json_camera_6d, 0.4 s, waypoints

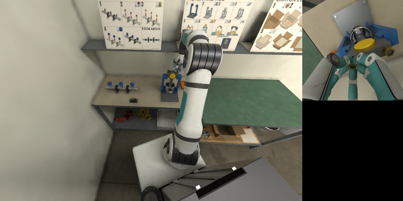R 221 -250 832, 0 60 80, -16 -79 60, 13, tips 0 -14 147, 13 -5 146, 9 11 146, -9 13 146, -14 -5 146. Base. Camera 771, 0 -61 -80
{"arm": {"position": [0.221, -0.250, 0.832], "rotation": [-0.987, 0.130, -0.095, -0.161, -0.786, 0.597], "gripper": 0.013, "thumb": [0.000, -0.014, 0.147], "index": [0.013, -0.005, 0.146], "middle": [0.009, 0.011, 0.146], "ring": [-0.009, 0.013, 0.146], "little": [-0.014, -0.005, 0.146]}, "base": [0.000, 0.000, 0.000]}

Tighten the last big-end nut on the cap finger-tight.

{"arm": {"position": [0.222, -0.250, 0.832], "rotation": [-0.779, -0.497, 0.384, 0.628, -0.618, 0.473], "gripper": 0.000, "thumb": [0.000, -0.006, 0.142], "index": [0.002, -0.001, 0.139], "middle": [0.001, 0.002, 0.139], "ring": [-0.002, 0.003, 0.140], "little": [-0.001, -0.001, 0.139]}, "base": [0.000, 0.000, 0.000]}
